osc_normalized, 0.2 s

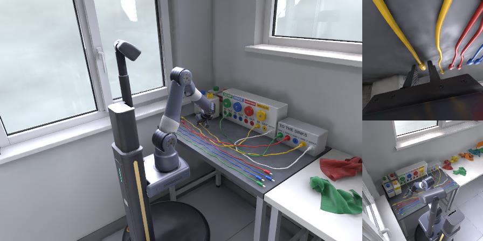R 460 175 16, 14 66 -74, -98 21 0, 28. Base. Camera -577 -1112 812, 51 75 -42, 81 -59 -6

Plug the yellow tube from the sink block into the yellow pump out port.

[0.002, 0.001, 0.003, 0.000, 0.000, 0.000, 1.00, 0.000, 0.000, 0.000]
